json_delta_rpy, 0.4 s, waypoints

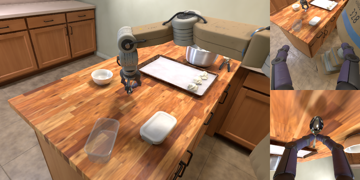R 298 -707 57, -15 -48 -87, 95 -30 0, 1, tips 0 -9 146, 0 9 146. L 302 72 344, -14 -82 -55, -99 15 3, 126, tips 0 75 146, 0 -74 147. Camera 406 3 526, -15 -81 -56, -99 13 7

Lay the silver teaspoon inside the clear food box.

{"right": {"position": {"x": 23.7, "y": 55.4, "z": 63.2}, "rotation": {"roll": 4.8, "pitch": -1.4, "yaw": 2.3}, "grip": 0.00, "thumb": {"thumb_x": 0.0, "thumb_y": 4.5, "thumb_z": -1.8}, "index": {"index_x": 0.0, "index_y": -6.5, "index_z": -2.6}}, "left": {"position": {"x": -0.3, "y": 0.1, "z": 0.1}, "rotation": {"roll": -0.1, "pitch": -0.1, "yaw": 0.0}}}
